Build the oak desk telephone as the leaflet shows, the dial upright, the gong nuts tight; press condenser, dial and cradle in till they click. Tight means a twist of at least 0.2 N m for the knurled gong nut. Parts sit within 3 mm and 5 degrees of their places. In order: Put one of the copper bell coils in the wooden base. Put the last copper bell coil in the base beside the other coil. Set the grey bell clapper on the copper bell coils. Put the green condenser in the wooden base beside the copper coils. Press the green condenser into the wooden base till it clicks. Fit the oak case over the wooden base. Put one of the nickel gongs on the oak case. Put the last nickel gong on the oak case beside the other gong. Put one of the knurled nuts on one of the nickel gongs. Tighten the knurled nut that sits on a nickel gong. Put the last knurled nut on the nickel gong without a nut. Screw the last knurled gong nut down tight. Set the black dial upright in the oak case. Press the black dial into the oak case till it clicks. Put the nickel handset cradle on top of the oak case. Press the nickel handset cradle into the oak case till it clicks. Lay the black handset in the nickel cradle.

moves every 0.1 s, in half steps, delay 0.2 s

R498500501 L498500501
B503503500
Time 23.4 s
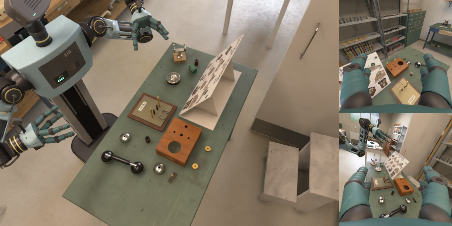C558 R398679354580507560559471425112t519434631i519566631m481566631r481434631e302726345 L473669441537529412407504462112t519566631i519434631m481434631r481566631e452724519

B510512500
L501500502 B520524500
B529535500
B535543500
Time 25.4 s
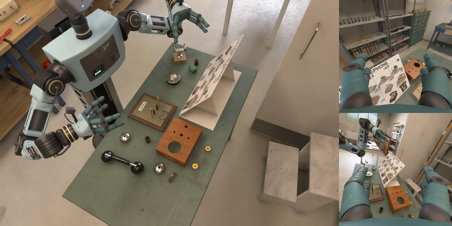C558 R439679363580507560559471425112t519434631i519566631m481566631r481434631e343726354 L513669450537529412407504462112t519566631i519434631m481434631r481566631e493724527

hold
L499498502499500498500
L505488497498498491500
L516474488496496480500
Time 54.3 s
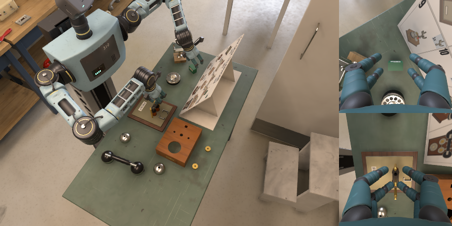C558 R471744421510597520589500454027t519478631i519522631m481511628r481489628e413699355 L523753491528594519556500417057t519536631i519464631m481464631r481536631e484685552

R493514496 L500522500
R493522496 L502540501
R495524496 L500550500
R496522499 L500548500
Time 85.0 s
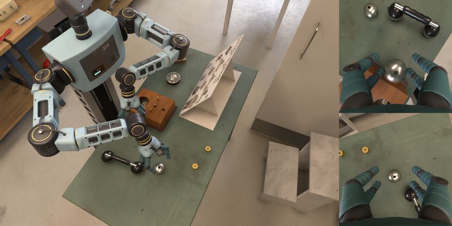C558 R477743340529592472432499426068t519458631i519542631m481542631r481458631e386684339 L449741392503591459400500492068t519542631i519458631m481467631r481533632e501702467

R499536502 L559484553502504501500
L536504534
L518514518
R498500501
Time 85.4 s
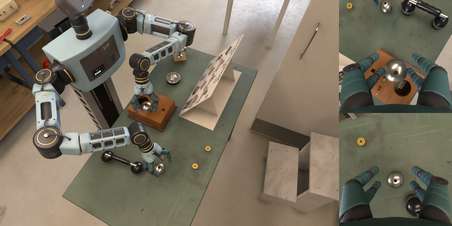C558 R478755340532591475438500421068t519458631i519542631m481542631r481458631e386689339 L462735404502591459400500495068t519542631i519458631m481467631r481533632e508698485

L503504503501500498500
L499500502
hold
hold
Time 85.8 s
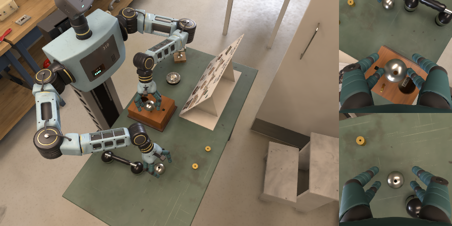C558 R478756340532591475438500421068t519458631i519542631m481542631r481458631e386689339 L465737406501591460400500496068t519542631i519458631m481467631r481533632e508699488

hold
hold
R498498499 L498500499
hold
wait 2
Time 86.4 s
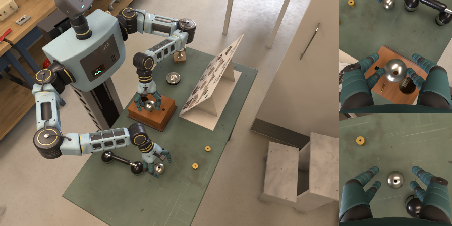C558 R477756340532591475438500421068t519458631i519542631m481542631r481458631e386689339 L465737406502591460400500496068t519542631i519458631m481467631r481533632e508699488

hold
R499512502 L501508504498500501500
R500526500 L501518504496500501500
R500544500 L503526505
R500554500498502501500 L501530504
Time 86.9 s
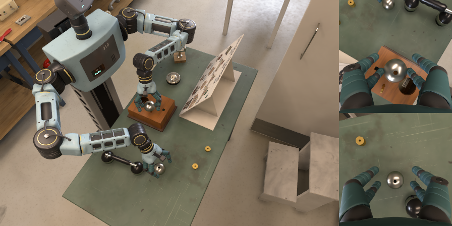C558 R478757340532591475438500421068t519458631i519542631m481542631r481458631e386690339 L465738405502591459400500496068t519542631i519458631m481467631r481533632e508699488

R500552500 L499536502
R498544501 L498542501
R498526501 L498544501
R498514501 L499540504
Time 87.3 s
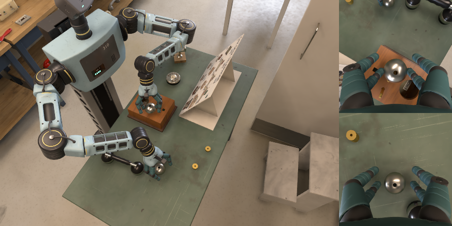C558 R478765339531591474438499422068t519458631i519542631m481542631r481458631e388693340 L465743406502591458400500496068t519542631i519458631m481467631r481533632e508702490

L499528504
hold
hold
hold
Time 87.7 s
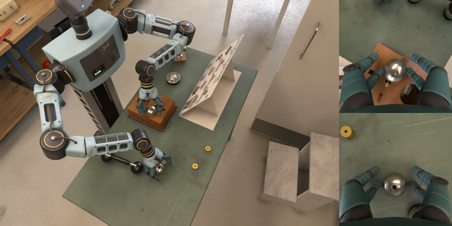C558 R478768339531591474438499422068t519458631i519542631m481542631r481458631e388694340 L465749406502591458400500496068t519542631i519458631m481467631r481533632e508705491

Rm500492500r500508500
hold
Rm500490499r500499500
Rm500490499r500508500
Rm500490499r500505501
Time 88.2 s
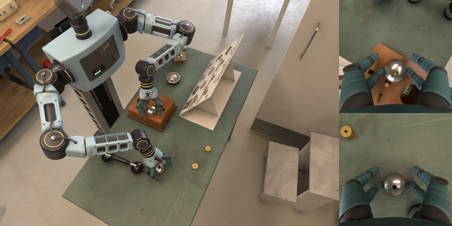C558 R478767339531591474438499422068t519458631i519542631m481537631r481462631e388694340 L465749406502591458400500496068t519542631i519458631m481467631r481533632e508705491

Rm500491499r500504502
Rm500491498
Rm500491498r500503501
hold
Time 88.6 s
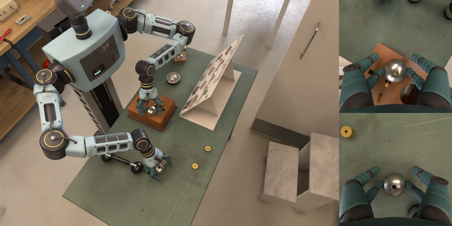C558 R478767339532591474438499422068t519458631i519542631m481530631r481464632e388694340 L465749406502591458400500496068t519542631i519458631m481467631r481533632e508705491

R499502502500500500500m500493499
Rr500504500
hold
Rr500505500
hold
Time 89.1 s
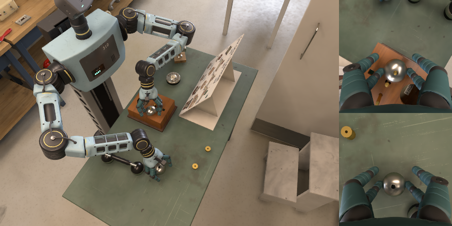C558 R477767339532591475438500422068t519458631i519542631m481529630r481463633e388694340 L465749406502591458400500496068t519542631i519458631m481466631r481533632e508705491

Lm500505500r500495500
Lm500499500r500499500
Lt500502500i500498500m500498500r500502500
Rr499505500 Lt500504500i500496500m500496500r500504500
R499494502r499505500 Lt500501500i500499500
R499480502r499505500 Li500501500
R499456510500496500500m500494499r499505500 L500494500r500503500
R499426523500492500500 L498480501r500504500
R498408548500486500500e493458496 L505458506m500498500r500504500
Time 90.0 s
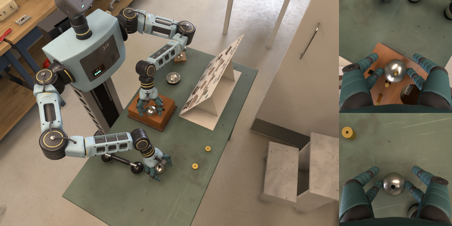C558 R478766339532591475438500422068t519458631i519542631m481528630r481462633e388694340 L465749406502591458400500496071t519544631i519457631m481464631r481535632e508705491

R498404577500478500500e498456499 L518434516m500494500r500507500e507478519
R497416601500468500500e503460503 L540422533500498500500m500494500e510470545
R497434620500462500500r499505500 L566426551500496500500e509468576
R498448633500458500500 L587436564500492500500
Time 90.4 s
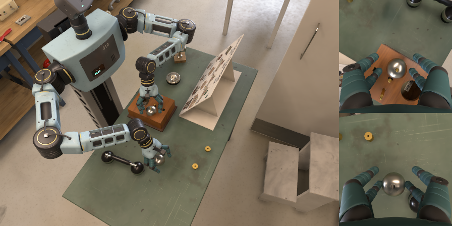C558 R478753347534591477444500417068t519458631i519542631m481528630r481462633e386689339 L467742407502591458400500496070t519544631i519457631m481461631r481540632e508703492

R498460639500456500500 L599450574500492500500
R497468643500454500500 L603458581500492500500
R497472643500454500500 L601462587500492500500
R497474641502454501500 L596464591500492500500
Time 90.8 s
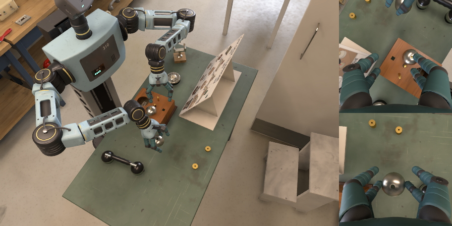C558 R477744367538591485464499407068t519458631i519542631m481528630r481462633e388684340 L480733416503591458400499492070t519544631i519457631m481457631r481543632e509698506

R497474641502454501500 L592464597501492498500
R497472641502454501500 L587466601501492498500
R495472641500454500500 L582466604501492498500
R495472641500454500500 L573470599501492498500
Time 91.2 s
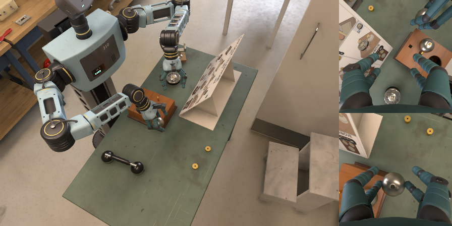C558 R477740390541591495489499401068t519458631i519542631m481528630r481462633e396682343 L496727431504590458401499488070t519543631i519457631m481457631r481543632e504693526

R496474639500456500500e568484545 L563476590500492500500
R496478630502458501500e565484549 L548490569
R497482616502462501500 L530506545
R496494589502470501500 L514514523
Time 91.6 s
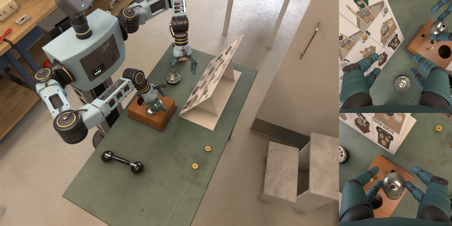C558 R477736412541591504513499401068t519458631i519542631m481528630r481462633e406680349 L507723446506590457401499484070t519543631i519457631m481457631r481543632e494689542

R495510557502480501500 L504512507
R495516530 L499506502
R496514513
R496506505501498498500
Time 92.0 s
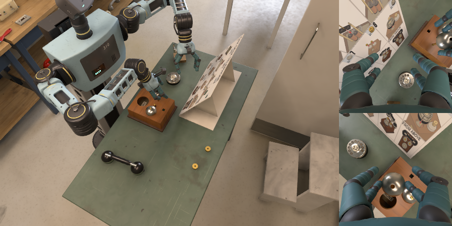C558 R477736426539592511529499404068t519458631i519542631m481528630r481462633e414679356 L510724451506590458401499483070t519543631i519457631m481457631r481543632e490687547

hold
hold
hold
hold
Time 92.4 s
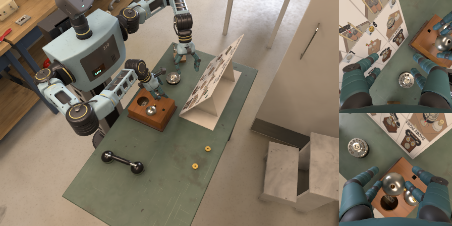C558 R477737427539591512530499405068t519458631i519542631m481528630r481462633e415680356 L510724451507590458401499483070t519543631i519457631m481457631r481543632e490687547

hold
R497498497 L496498499
R497500497 L495498496
hold
R496500499
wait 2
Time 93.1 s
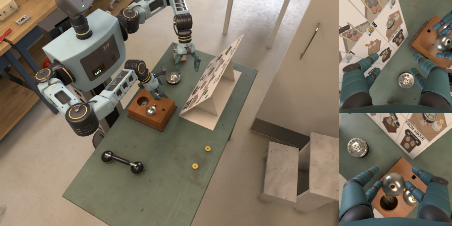C558 R477737427539591512530500405068t519458631i519542631m481528630r481462633e415680356 L510724450507590458401499483070t519543631i519457631m481457631r481543632e490688547

R496500499498500499500
R497502497495500496500
R495504496491500495500
R495506496489500495500
R495510496491500495500
R495514496491500495500
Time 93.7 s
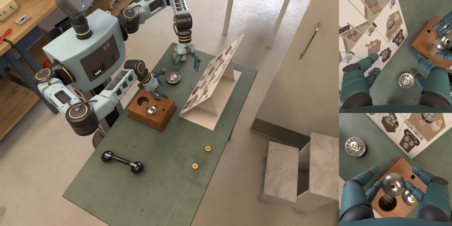C558 R477738426541591508530495405068t519458631i519542631m481528630r481462633e415679357 L510724450507590458401499483070t519543631i519457631m481457631r481543632e490688547

R495520496
R496524499
R496534499
R498540499
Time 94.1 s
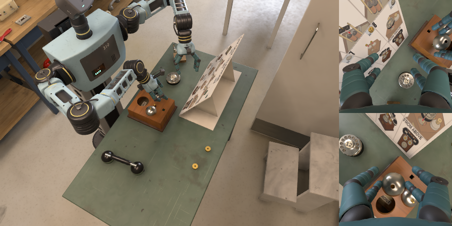C558 R477740426543590505530491405068t519458631i519542631m481528630r481462633e416679357 L510724450507590458401499483070t519543631i519457631m481457631r481543632e490688547

R496542499
R496538499
R496526501
R496514501
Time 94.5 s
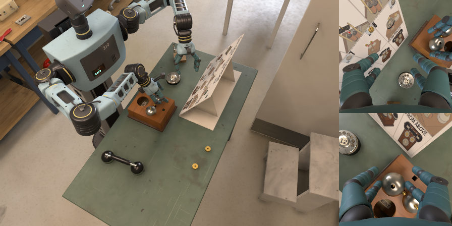C558 R477747426543590505530491405068t519458631i519542631m481528630r481462633e416682357 L510724450507590458401499483070t519543631i519457631m481457631r481543632e490688547

Rr500503500
Rr500502500
hold
hold
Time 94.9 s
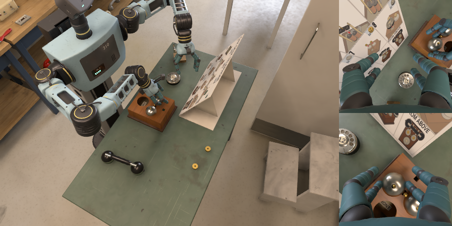C558 R477748426543590506530492405068t519458631i519542631m481529630r481463632e417683357 L510724450507590458401499483070t519543631i519457631m481457631r481543632e490688547

hold
hold
Rr500500501
hold
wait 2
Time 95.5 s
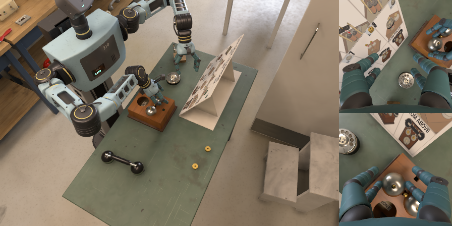C558 R477748426542590506529492405068t519458631i519542631m481529630r481463632e416684357 L510724450507590458401499483070t519543631i519457631m481457631r481543632e490688547

R496496499498500499500
R496484501
R496470501
R498456501500500500500
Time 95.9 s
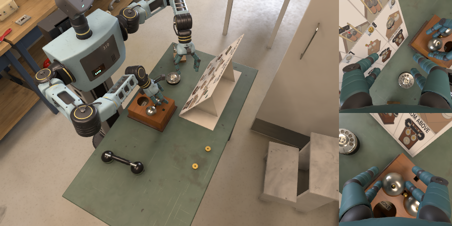C558 R477748426542590506529493405068t519458631i519542631m481529630r481462632e416684357 L510724450507590458401499483070t519543631i519457631m481457631r481543632e490688547

R498452501502500501500r500502499
R496452499504500501500
R499462498508500500500
R499470498511500499500 L498500499
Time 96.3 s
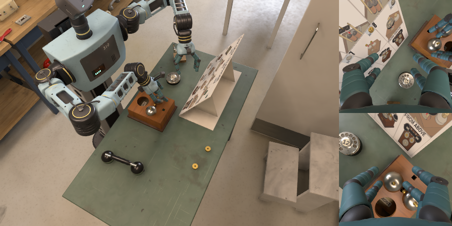C558 R477743426542591506529492405068t519458631i519542631m481523629r481462633e416681357 L510724450507590458401499483070t519543631i519457631m481457631r481543632e490688547

R499482498
hold
hold
hold
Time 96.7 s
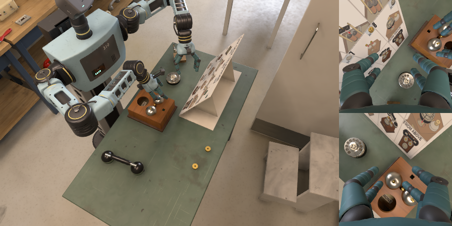C558 R477737426542590510529497404068t519458631i519542631m481523629r481463632e414680355 L510724450507590458401499483070t519543631i519457631m481457631r481543632e490688547

hold
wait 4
R498498487t500512500i500488500m500504502r500510499 L496498501501500498500t500488500i500511500m500512500r500490500
R497498470
R497496441t500512500i500488500r500505499 Lt500488500i500511500m500512500r500489500
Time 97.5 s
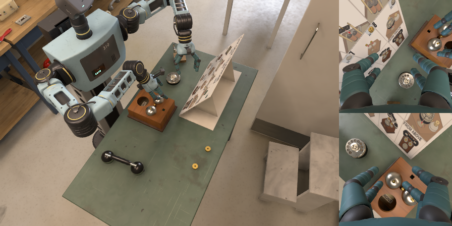C558 R477737426542590511529497404067t519458631i519542631m481523629r481463632e414680355 L510725450507590458401499483069t519543631i519458631m481458631r481543632e490688547

R497496413501500502500t500505500i500495499r500504499 L497500497t500495500i500505500m500505500r500489500
R496494388t500504500i500495500r500503500 L492502485500496500500t500495500i500505500m500505500r500495500
R496492374t500503500i500494499m500493499r500508499 L484506470500494500500t500499500i500502500m500501500r500498499
R497492365t500502500i500497500m500500499r500501500 L469514443500488500500t500495499i500508498m500508498r500493498
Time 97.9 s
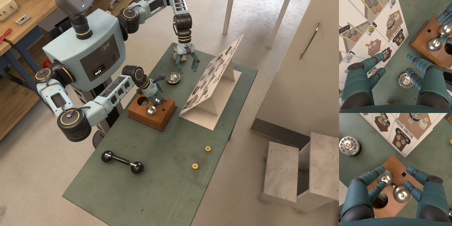C558 R477737414541590511530498404041t519472631i519529631m481527631r481472631e406681349 L510725450507590458401500483044t519530631i519469632m481470631r481529632e490688547

R498492361m500501500 L456520418498484499500t500498500i500503500m500503500r500497500
R498492361e420504468 L444526395498480499500t500494499i500510498m500510498r500490498e570530400
R498492360 L437530383498478499500t500500501i500500501m500499500r500501500
R496492361502500501500 L433530375496476499500i500499500
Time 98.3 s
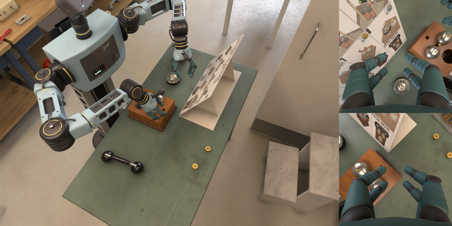C558 R477736396541590512530499405036t519474631i519526631m481525631r481474631e395682343 L506727441510590459403500477036t519526631i519474631m481474631r481526631e495690541

R496492361 L434532372496476499500m500496501r500504501
R495492363 L444534368496474499500t500501500i500498500
R496492367 L455536365496472499500
R496498380499500502500 L476540365497470497500
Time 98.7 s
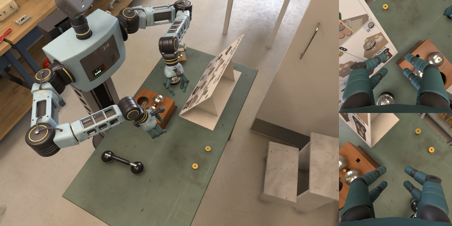C558 R477735373541590513530500405037t519474631i519526631m481526631r481473631e384683339 L497732422515590459407500464036t519526632i519474631m481474631r481526631e506696520

R497504399 L497542365497470497500
R498514430 L525542370495468496500
R499520460 L549542377495468496500
R498518485 L575540389495470496500
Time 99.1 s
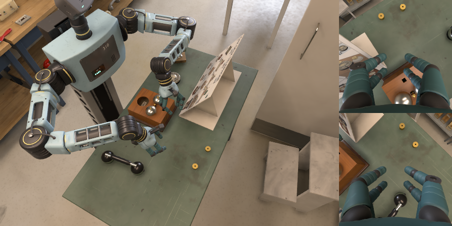C558 R477735354540591513530501405037t519474631i519526631m481526631r481473631e379685338 L494738400522590462413500450037t519527631i519474631m481473631r481527631e509701495

L594538403497472497500
L607536413497474497500
L616534420495474496500
R499498502 L619534423495474496500
